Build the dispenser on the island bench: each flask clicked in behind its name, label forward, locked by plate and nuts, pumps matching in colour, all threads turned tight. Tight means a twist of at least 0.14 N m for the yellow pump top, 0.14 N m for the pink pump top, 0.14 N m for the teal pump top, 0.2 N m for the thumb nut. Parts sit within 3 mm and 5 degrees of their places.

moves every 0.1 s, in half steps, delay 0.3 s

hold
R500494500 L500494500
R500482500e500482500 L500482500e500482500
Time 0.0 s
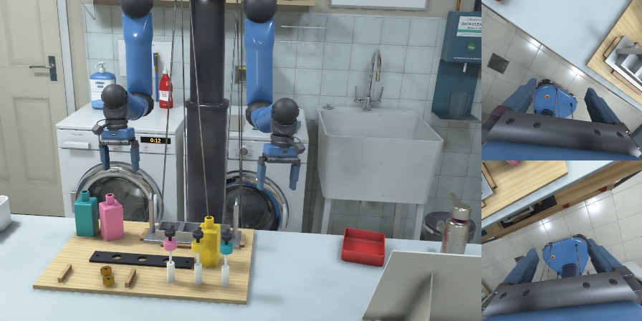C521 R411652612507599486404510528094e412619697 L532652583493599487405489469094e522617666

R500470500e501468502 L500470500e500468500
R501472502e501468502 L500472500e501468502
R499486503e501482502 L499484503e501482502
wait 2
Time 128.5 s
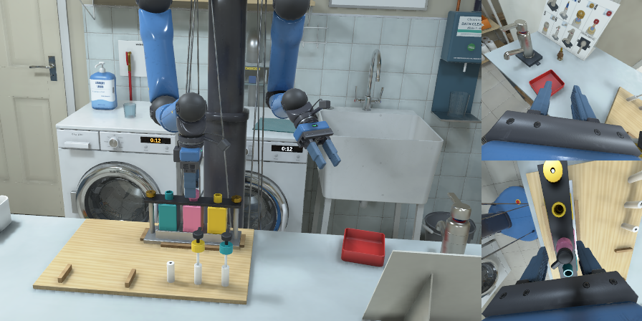C521 R472642551500600500516500401056e446606624 L566623561538557427411500454039e539607682

R500498500501392502500
R500498500501392502500
R501500502500392500500
R501500502500392500500
R500500500500392500500
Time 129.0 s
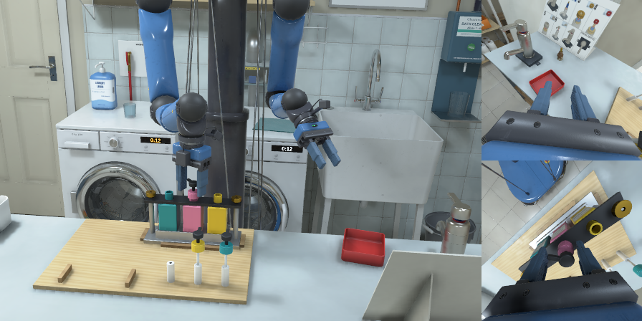C521 R472642551500600500593500464056e446605623 L566623561538557427411500454039e539607682

R501500497500392500500
R504502494500398500500
R507502491500408500500
R506502493500436500500
R503500497500470500500
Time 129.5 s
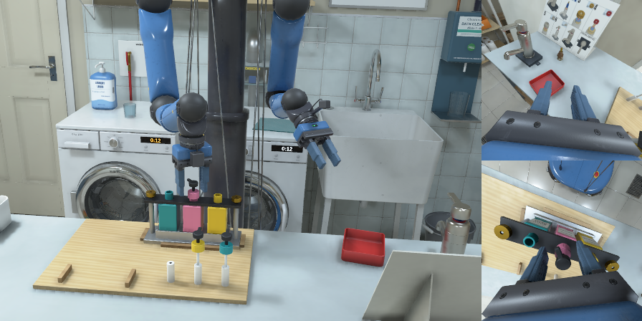C521 R473642551500600500585500552056e446606623 L566623561538557427411500454039e539607682

hold
hold
hold
R498500501500502500460
R500500500500500500460
R500500500500500500460
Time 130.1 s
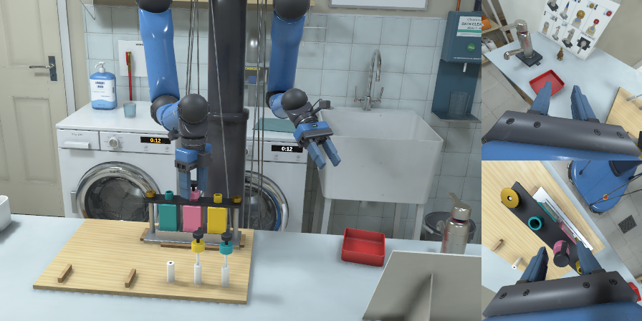C521 R474642550500600500559500581056e447605622 L566623561538557427411500454039e539607682

hold
hold
R500498500500500500460
R500498500500500500470
hold
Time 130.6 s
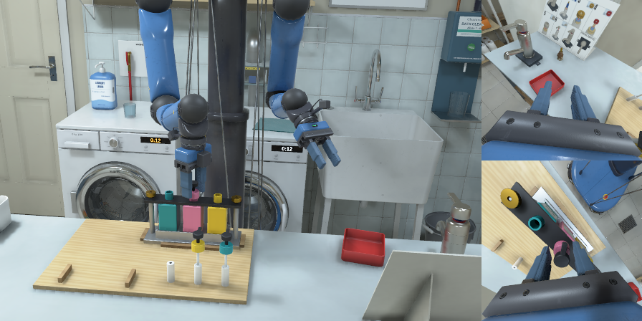C521 R474642550500600500559500581036e447605622 L566623561538557427411500454039e539607682

R500500500500518500500
R498500501500552500500
R498500501500580500500
R498500501500598500500
R500500500500606500500
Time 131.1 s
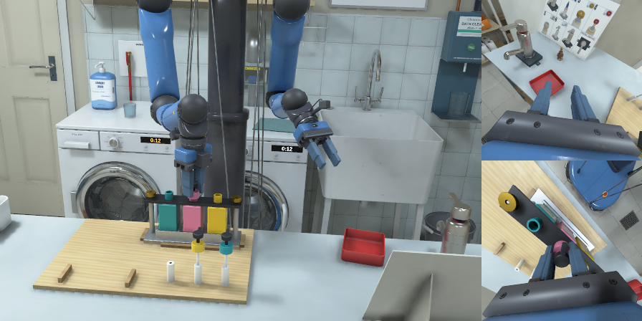C521 R474642550500600500568500574029e447605622 L566623561538557427411500454039e539607682

R500500500502608499500
R500500500500608500500
R500500500500608500500
R500500500500608500500
R500500500500608500500
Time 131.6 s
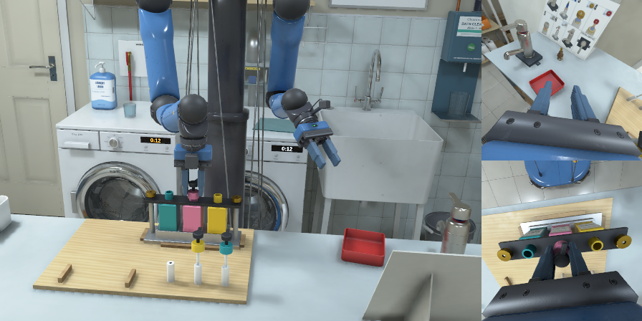C521 R473642550500600500597500477029e447605622 L566623561538557427411500454039e539607682

R500500500500608500500
R500500500500608500500
R500500500500608500500
R500500500500608500500
R500500500500610500500
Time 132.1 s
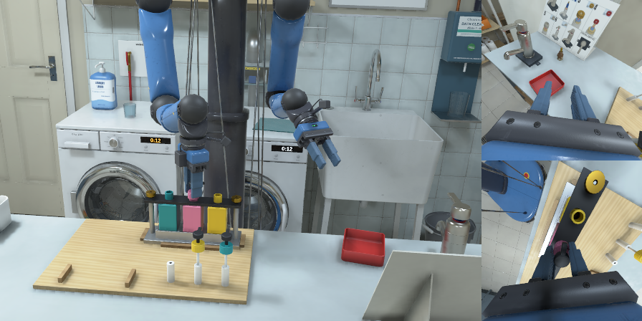C521 R473643550500600500540500408029e447605622 L566623561538557427411500454039e539607682

R500500500500608500500
R500500500500602500500
R500500500500592500500
R500500500500566500500
R500500500500530500500
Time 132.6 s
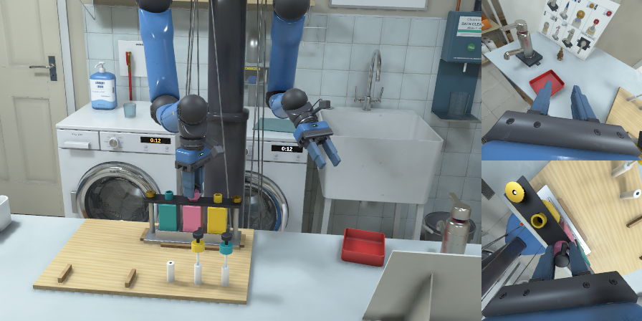C521 R473643550500600500442500418029e446605622 L566623561538557427411500454039e539607682

hold
hold
R500500500500500500527
hold
hold
hold
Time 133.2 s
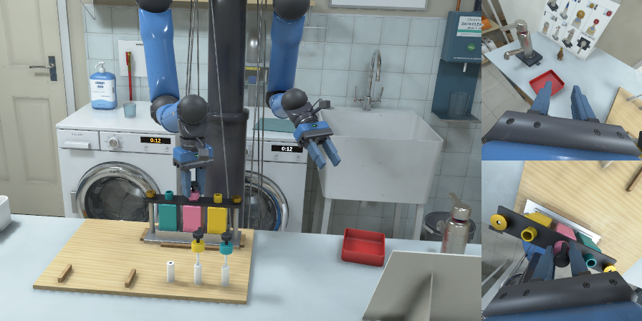C521 R473643550500600500415500447029e446605622 L566623561538557427411500454039e539607682

hold
hold
R500498500500498500500
R502496493500492500500
R502494489500484500500
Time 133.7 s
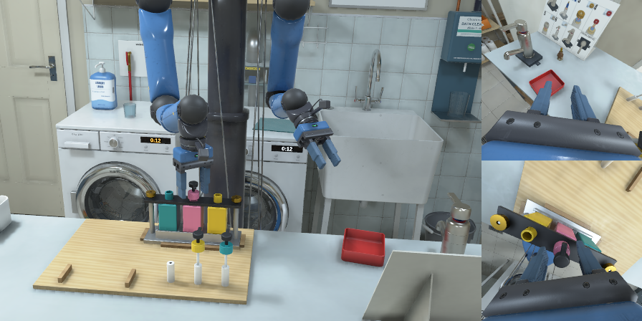C521 R473643550500600500415500447056e446605622 L566623561538557427411500454039e539607682

R503496490500462500500
R502498495500438500500
R499498498500414500500
R500498500500396500500
R500498500500388500500
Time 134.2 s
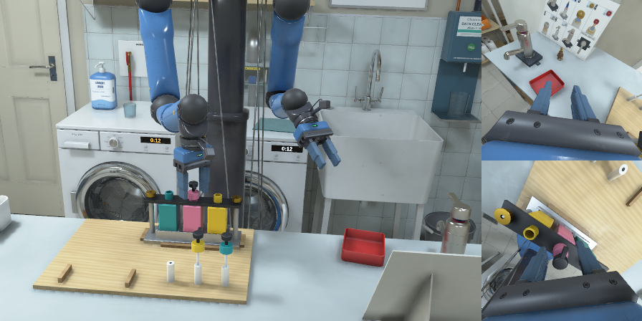C521 R474642548500600500434500424056e447604620 L566623561538557427411500454039e539607682

R500500500500386500500
R500500500500386500500
R500500500500388500500
R501500502500388500500
R499500503500386500500
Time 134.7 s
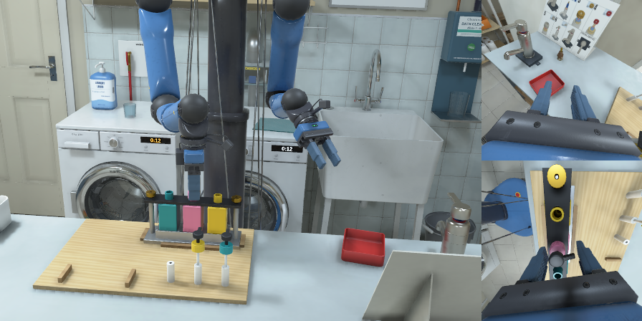C521 R474642548500600500522500402056e447604620 L566623561538557427411500454039e539607682

R498500501500386500500
R500500500500386500500
R500498500502386499500
R500498500500386500500
R500500500500386500500
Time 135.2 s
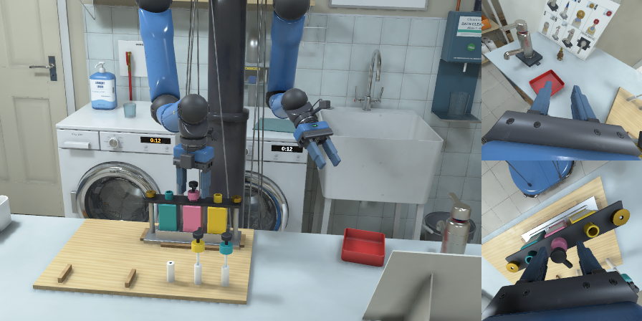C521 R474642548500600500596500474056e447604620 L566623561538557427411500454039e539607682

R500500500500386500500
R500498500500386500500
R500500500500386500500
R500500500500386500500
R500500500500386500500
